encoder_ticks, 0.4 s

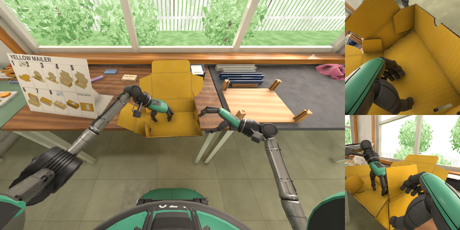R joints -7 18 10 111 91 -63 -36, 422 -151 867, 8 76 -64, 78 35 51, 62, tips 15 8 124, 21 85 125, 4 85 125, -12 86 122, -27 89 109. L joints 39 24 -38 87 66 -76 -51, 490 54 797, 0 0 -100, -12 99 0, 53, tips 16 -16 124, 21 -83 125, 4 -83 125, -12 -86 122, -27 -88 109. Torso joints 254. Base. Head 0 45. Camera 127 -1 1300, 62 0 -79, -1 -100 0
1973,2256,2167,3315,3087,1329,1636,62,15,8,124,21,85,125,4,85,125,-12,86,122,-27,89,109,2495,2324,1616,3041,2804,1183,1473,53,16,-16,124,21,-83,125,4,-83,125,-12,-86,122,-27,-88,109,254,0,0,2048,2044,2565

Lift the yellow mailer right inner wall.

1994,2294,2248,3252,3158,1253,1605,62,16,8,124,21,87,126,4,86,125,-13,86,122,-28,90,109,2490,2323,1612,3025,2800,1189,1462,61,16,-10,124,21,-85,125,4,-85,125,-12,-86,122,-27,-89,109,254,0,0,2048,2044,2565
